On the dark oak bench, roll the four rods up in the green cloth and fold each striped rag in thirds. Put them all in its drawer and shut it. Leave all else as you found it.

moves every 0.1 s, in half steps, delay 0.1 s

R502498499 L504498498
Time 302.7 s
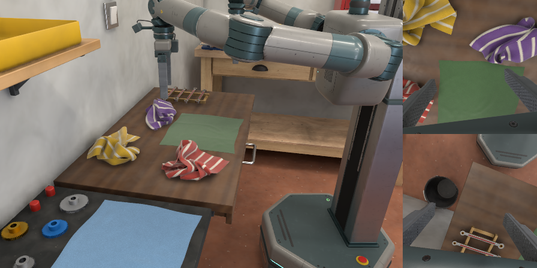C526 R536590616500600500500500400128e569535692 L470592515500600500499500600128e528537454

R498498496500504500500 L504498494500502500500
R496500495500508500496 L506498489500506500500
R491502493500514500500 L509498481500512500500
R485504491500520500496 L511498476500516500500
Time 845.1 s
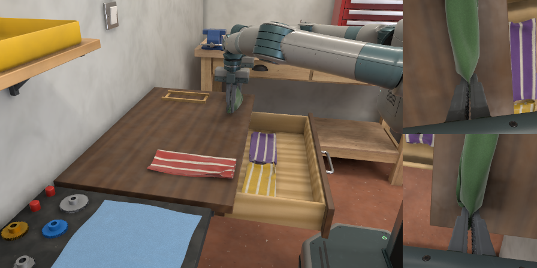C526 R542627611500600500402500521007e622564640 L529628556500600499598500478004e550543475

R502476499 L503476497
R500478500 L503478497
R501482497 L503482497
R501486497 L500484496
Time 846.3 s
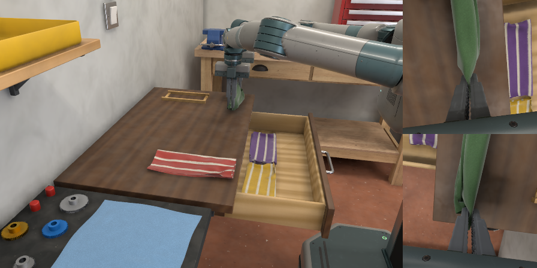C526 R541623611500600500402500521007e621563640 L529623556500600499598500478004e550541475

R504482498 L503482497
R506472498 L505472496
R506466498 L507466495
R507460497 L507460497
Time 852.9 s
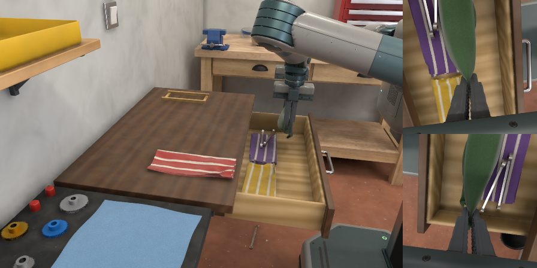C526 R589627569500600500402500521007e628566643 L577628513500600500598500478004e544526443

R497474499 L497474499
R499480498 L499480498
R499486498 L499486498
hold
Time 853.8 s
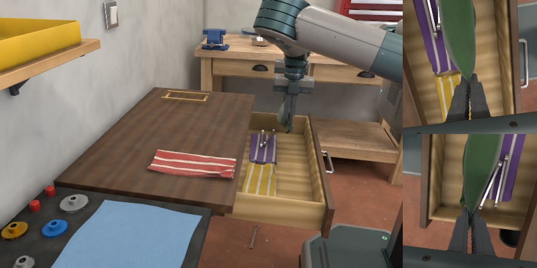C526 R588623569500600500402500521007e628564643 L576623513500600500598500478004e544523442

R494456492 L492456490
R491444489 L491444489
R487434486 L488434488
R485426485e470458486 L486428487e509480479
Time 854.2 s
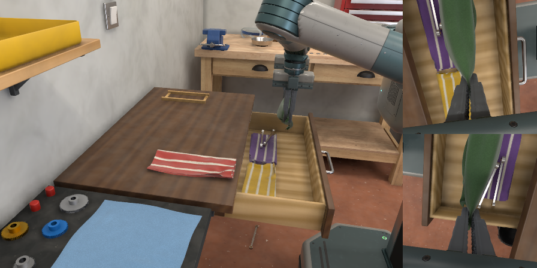C526 R587616568500600500402500521007e625560642 L575616512500600500598500478004e546519438

R483424485e470456485 L483424485e514460466
R482424484e470456485 L482426484e516458465
R480430484 L480430484
R479436485 L480438484
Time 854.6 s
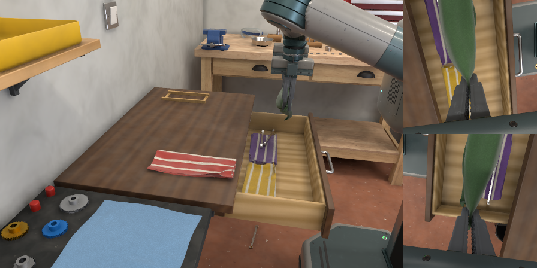C526 R584604565500600500402500521007e620552639 L572604510500600500598500478004e548512432

R478450483 L478450483
R476464484 L476464484
R471478484 L472478486
R468490485 L468490485501500502500
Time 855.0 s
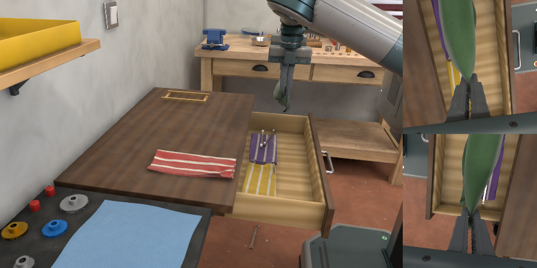C526 R580597563500600500402500521007e617549637 L568597508500600500598500478004e549510428

R460496487501500502500e476486484 L459496485
R451498486e475476482 L451498486
R440498486502500504500e472476479 L440498486502500504500
R434498487 L434498487
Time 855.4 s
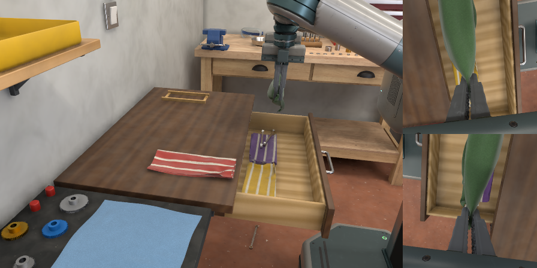C526 R573596561500600500402500521007e611546633 L560596506500600500598500478004e548511423

R425498488502500506500 L425498488500500506500
R419496488 L420500490e496514484
R416498490500500506500 L416500490500500506500e495514487
R413498489500500506500 L411498490e495516487
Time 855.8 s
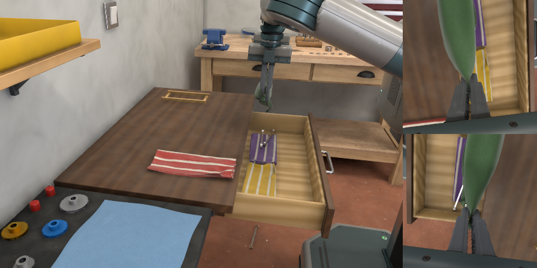C526 R562596560498600501402498521007e606545630 L550596504498600500598502478004e547513421

R409498490501500508500 L408498489502500506500e494518490
R407498491501500508500 L405498490503500507500
R406498492503500507500 L405498490501500508500
R404498493503500507500 L406498492501500508500
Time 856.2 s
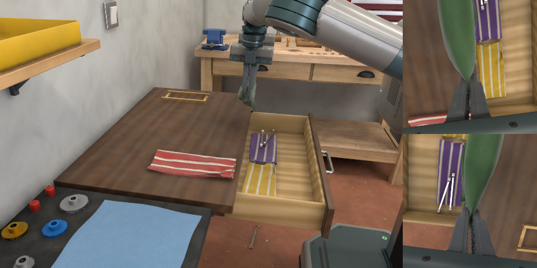C526 R546596558495600501402495521007e599545624 L534596503496600501598505478004e547516419

R406498492501500508500 L406498492501500508500
R408498493501500508500 L408498493e493516509
R413498493501500508500 L413498493501500508500
R415498494 L417498494
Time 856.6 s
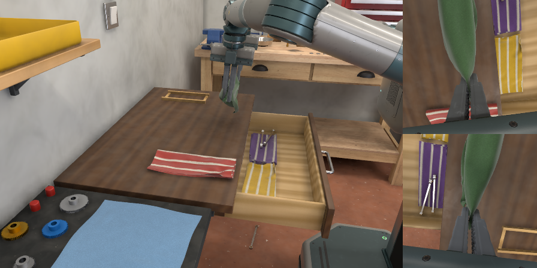C526 R530596557492600502403492521007e592546617 L518596502492600502597508478004e545519419

R422498494500500506500 L422498494501500508500
R426498494502500506500 L426498494
R435498495502500506500 L433498496502500506500
R441498494502500506500 L442496496
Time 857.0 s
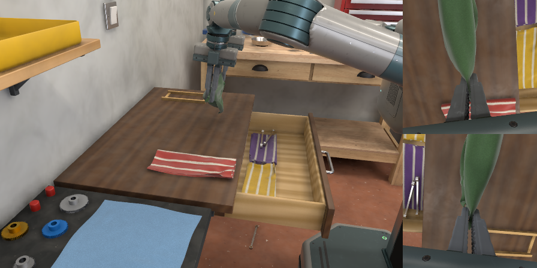C526 R515596556490599502403489521007e585545608 L503596501489599502597511478004e544522421

R452498494500500506500 L453498496502500504500
R462498497 L462498497500500504500
R477498497 L477498497
hold
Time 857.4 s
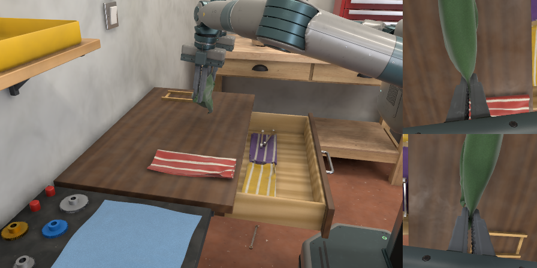C526 R508596556487599503403487521007e583545605 L496596500488599503597513478004e543524423

R497496499501500502500 L497496499501500502500
R502496499 L502496499
Le500498506
hold
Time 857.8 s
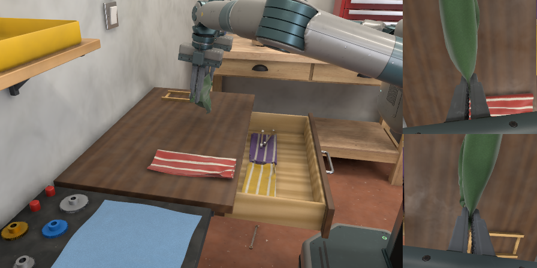C526 R506596556487599503403486521007e582545604 L494596500486599503597514478004e543524423

hold
L502498499
R502498499
R504502498 L506502498
R510508498 L510508498
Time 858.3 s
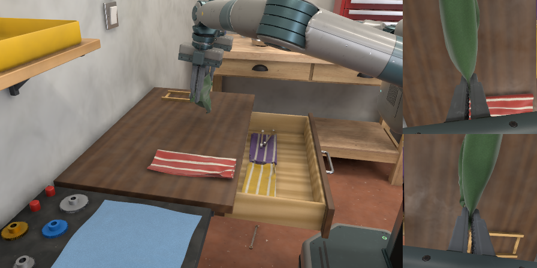C526 R506596556486599503403486521007e582545604 L494595500486599503597514478004e544523423

R518518497 L517518495
R526524494 L524526494
R529530492 L529532492
R529534492 L531534491
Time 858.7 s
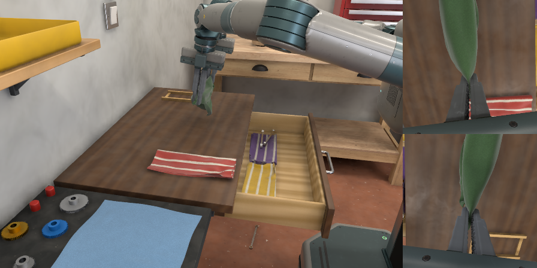C526 R509599555486599503403486521007e583547606 L497599500486599503597514478004e543524421

R527536493 L527536493
R522538495 L524536494
R514538498e502520506 L514538498
R504536498e501518502 L504536498
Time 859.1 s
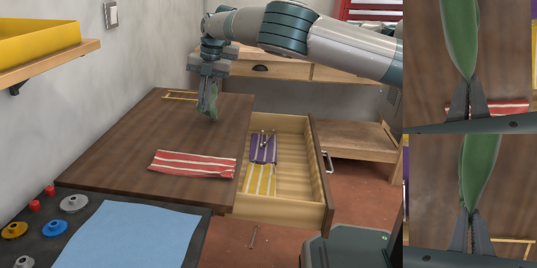C526 R513605554486599503403486521007e585551609 L501605499486599503597514478004e543527419

R494536500e496514495 L492536501
R484538503499500498500e491522489 L482536503
R474538505 L474540505499500498500
R466540506499500498500 L466540508
